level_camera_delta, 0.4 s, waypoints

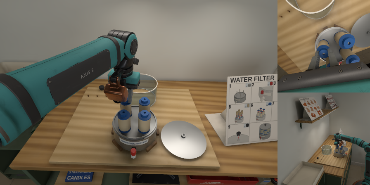R -52 385 460, 0 100 0, 97 0 -25, 27. Camera 573, 0 61 79, 100 -1 0

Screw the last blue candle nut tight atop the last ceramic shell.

R499499501500500500515
